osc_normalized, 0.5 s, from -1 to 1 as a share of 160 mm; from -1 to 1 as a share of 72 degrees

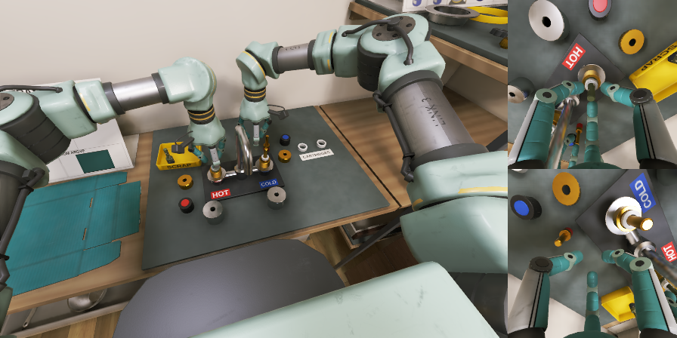R 590 -148 994, -1 0 -100, -35 94 1, 33, tips 0 -25 146, 21 12 147, -21 12 146. L 511 0 1010, 0 0 -100, 34 94 0, 29, tips 0 23 147, 20 -11 147, -19 -11 147. Base. Head -14 51. Camera 103 -19 1446, 61 -16 -78, -25 -97 0

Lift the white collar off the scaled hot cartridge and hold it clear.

[-0.005, -0.002, -0.004, 0.000, 0.000, 0.000, 0.53, 0.000, 0.000, 0.000, 0.000, 0.000, 0.000, 0.000, 0.000, 0.000, -0.005, -0.003, -0.015, 0.000, 0.000, 0.000, 0.59, 0.000, 0.000, 0.000, 0.000, 0.000, 0.000, 0.000, 0.000, 0.000, 0.000, 0.000, 0.000, 0.000, 0.000]
